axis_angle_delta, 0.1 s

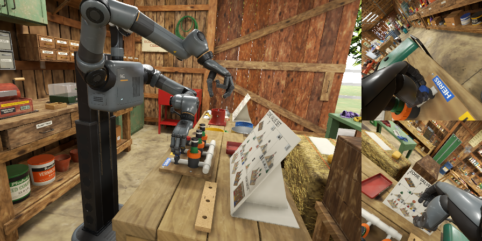R 608 -79 334, 0 -1 -100, 98 18 0, 37, tips 17 20 124, 26 74 125, 6 74 124, -13 41 66. L 456 -122 77, -3 0 -100, -7 100 0, 17, tips 17 -30 123, 25 -63 124, 6 -64 124, -13 -42 56. Base. Camera 784 -913 431, -36 90 -25, 92 38 4

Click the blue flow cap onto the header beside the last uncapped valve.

right position: 0.0 0.0 0.0; thumb: 0.0 0.0 0.0; index: 0.0 0.0 0.0; middle: 0.0 0.0 0.0; ring: 0.0 0.0 0.0
left position: 0.0 0.0 -0.5; gripper: 0.1; thumb: 0.2 -2.1 -0.7; index: -0.1 1.1 -0.4; middle: 0.0 1.2 -0.4; ring: 0.0 0.0 0.0
base: 0.0 0.0 0.0
